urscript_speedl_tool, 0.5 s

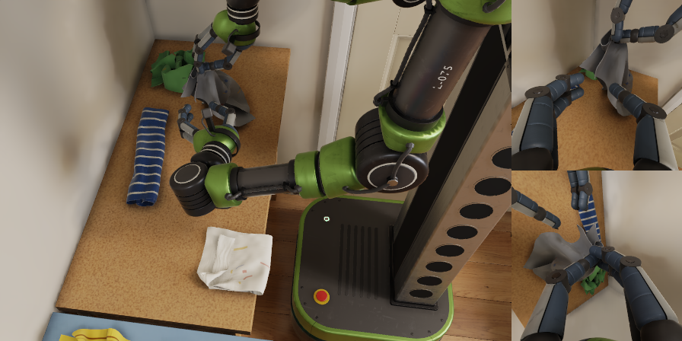R -133 721 772, -65 76 -5, -76 -64 11, 0, tips 0 -5 145, 12 -2 146, -12 7 148. L -138 783 699, -34 22 91, 94 0 35, 36, tips 0 27 146, 12 -26 147, -12 -26 147. Base. Camera 1697, -2 82 57, 100 3 0

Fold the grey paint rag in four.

speedl(in_tool([0.000, 0.000, 0.000, 0.00, 0.00, 0.00]), a=5) # right
rq_move(255) # right
set_thumb([0.000, 0.000, 0.000]) # right
set_index([0.000, 0.000, 0.000]) # right
set_middle([0.000, 0.000, 0.000]) # right
speedl(in_tool([0.011, 0.033, 0.068, 0.00, 0.00, 0.00]), a=5) # left
rq_move(183) # left
set_thumb([0.000, 0.000, 0.000]) # left
set_index([0.000, 0.000, 0.000]) # left
set_middle([0.000, 0.000, 0.000]) # left
set_base([0.000, 0.000, 0.000])
